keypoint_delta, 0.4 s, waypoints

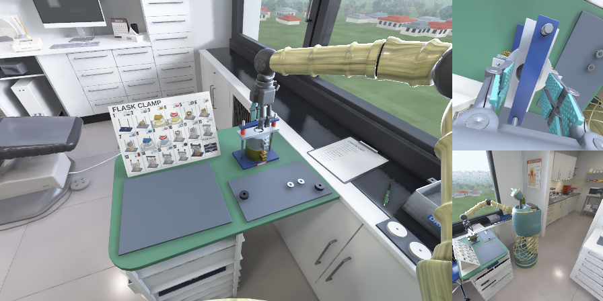R 139 450 730, 0 100 1, 39 0 -92, 55. Base. Head -5 40. Camera 656, 0 64 76, 100 0 0

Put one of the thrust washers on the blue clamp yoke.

R502475497 B500500500 E499500
